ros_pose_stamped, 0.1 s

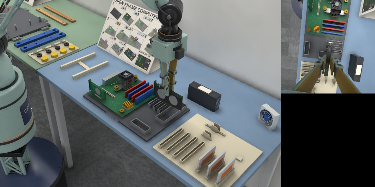R 806 -134 932, 3 -1 -100, 70 72 1, 15. Base. Camera 700 -1223 1744, 0 79 -61, 100 1 1
pose: {position: {x: 0.8064, y: -0.1344, z: 0.9323}, orientation: {x: 0.377, y: 0.926, z: 0.001, w: 0.013}}
gripper: {position: 0.0151}
base: {forward: 0.0000, left: 0.0000, turn_left: 0.000}

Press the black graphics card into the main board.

pose: {position: {x: 0.7551, y: -0.1090, z: 0.9323}, orientation: {x: 0.377, y: 0.926, z: 0.000, w: 0.000}}
gripper: {position: 0.0000}
base: {forward: 0.0000, left: 0.0001, turn_left: 0.000}
